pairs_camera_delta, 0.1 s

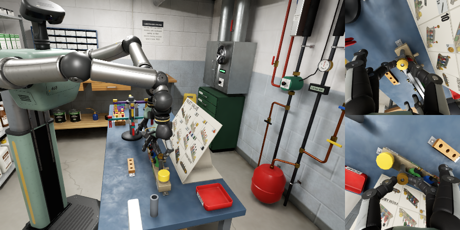R -47 164 823, -4 94 34, -75 -26 61, 21, tips 0 -20 144, 23 83 143, 0 19 146, -23 78 145. L -100 93 1009, -5 93 36, 95 16 -28, 22, tips 0 20 145, 23 -81 144, 0 -19 146, -23 -78 145. Base. Camera 564, 5 -94 -35

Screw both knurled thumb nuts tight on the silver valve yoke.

R: position x=+0 y=+0 z=+0 rotation rx=-0.1 ry=-2.5 rz=-1.3 grip=+1 thumb thumb_x=+0 thumb_y=-1 thumb_z=+0 index index_x=+0 index_y=+1 index_z=+0 middle middle_x=+0 middle_y=+1 middle_z=+0 ring ring_x=+0 ring_y=+1 ring_z=+0 | L: position x=+0 y=+0 z=+0 rotation rx=+0.1 ry=-2.7 rz=-0.9 grip=+1 thumb thumb_x=+0 thumb_y=+1 thumb_z=+0 index index_x=+0 index_y=+0 index_z=+0 middle middle_x=+0 middle_y=-1 middle_z=+0 ring ring_x=+0 ring_y=+0 ring_z=+0 | base forward=+0 left=+0 turn_left=+0.0
